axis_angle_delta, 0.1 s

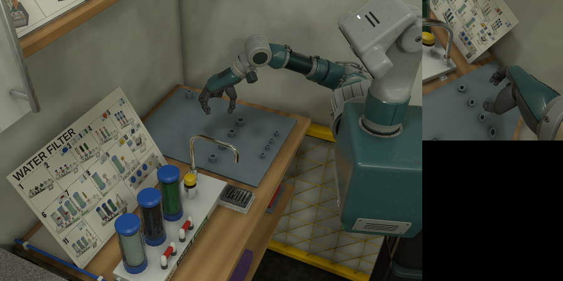R 409 -390 166, 2 0 -100, 100 9 2, 51, tips 15 14 124, 24 80 125, 6 79 125, -10 40 66, -21 39 59. Base. Camera 277 712 962, 11 -76 -64, -99 -13 -2

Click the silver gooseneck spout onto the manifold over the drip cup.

position: 0.6 0.3 3.4; rotation: 0.00 0.06 1.00 9.2; gripper: 5.1; thumb: 0.0 0.0 0.0; index: 0.0 0.1 0.0; middle: 0.0 0.0 0.0; ring: 0.0 0.0 0.0; little: 0.0 0.0 0.0
